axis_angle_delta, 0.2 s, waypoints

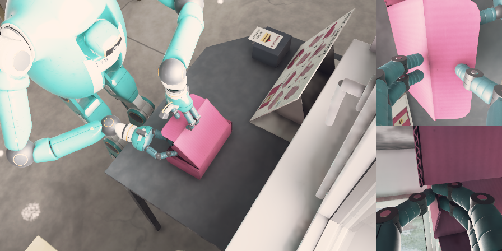R 483 -147 94, 97 18 -16, -18 98 1, 0, tips 0 -12 145, 12 -1 144, -12 3 147. L 486 -74 183, 3 -2 -100, -99 13 -3, 39, tips 0 29 145, 12 -28 147, -12 -27 146. Base. Camera 916 -529 1185, -35 38 -86, 84 53 -11

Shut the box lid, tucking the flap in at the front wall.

right position: 0.1 0.0 0.1; rotation: 0.18 0.59 0.79 0.3; thumb: 0.0 1.1 -0.5; index: 0.0 -0.8 -0.4; middle: 0.0 -0.5 -0.2
left position: 0.0 -1.4 -1.6; rotation: 0.15 0.56 0.81 5.5; gripper: 4.0; thumb: 0.0 0.0 0.0; index: 0.0 0.0 0.0; middle: 0.0 0.0 0.0
base: 0.0 -0.1 0.0
